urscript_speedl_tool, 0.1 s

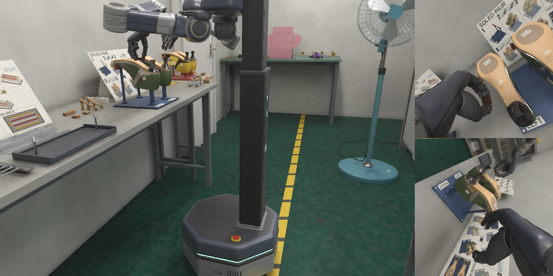R -237 80 1911, -48 86 16, -32 0 -95, 58, tips 15 10 124, 24 84 125, 7 84 126, -10 40 66, -21 39 59. L -325 106 1523, -1 100 0, 95 1 -30, 18, tips 15 -29 124, 23 -61 126, 6 -62 125, -10 -42 56, -22 -42 51. Base. Camera 1203, -1 32 95, 100 3 0

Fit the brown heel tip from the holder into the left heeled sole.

speedl(in_tool([0.000, 0.000, 0.000, 0.00, 0.00, 0.00]), a=5) # right
rq_move(99) # right
set_thumb([0.000, 0.000, 0.000]) # right
set_index([0.000, 0.000, 0.000]) # right
set_middle([0.000, 0.000, 0.000]) # right
set_ring([0.000, 0.000, 0.000]) # right
set_little([0.000, 0.000, 0.000]) # right
speedl(in_tool([0.112, 0.117, -0.059, 0.00, 0.00, 0.00]), a=5) # left
rq_move(247) # left
set_thumb([0.000, 0.000, 0.000]) # left
set_index([0.000, 0.000, 0.000]) # left
set_middle([0.000, 0.000, 0.000]) # left
set_ring([0.000, 0.000, 0.000]) # left
set_little([0.000, 0.000, 0.000]) # left
set_base([0.000, 0.000, 0.00])
